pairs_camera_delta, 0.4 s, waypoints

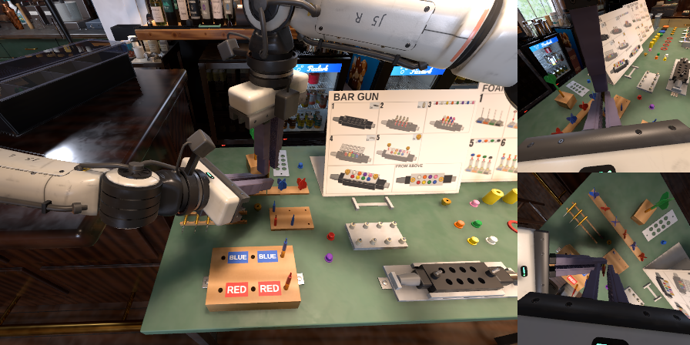R 18 -17 427, 0 72 69, 73 -47 49, 16. L 12 20 454, 64 -4 76, 67 51 -54, 7. Base. Camera 1350, 0 -72 -69

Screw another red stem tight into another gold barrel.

R: position x=+0 y=+0 z=+0 rotation rx=+0.0 ry=+0.8 rz=+0.8 grip=-16 | L: position x=+0 y=+0 z=+0 grip=-7 | base forward=+0 left=+0 turn_left=+0.0
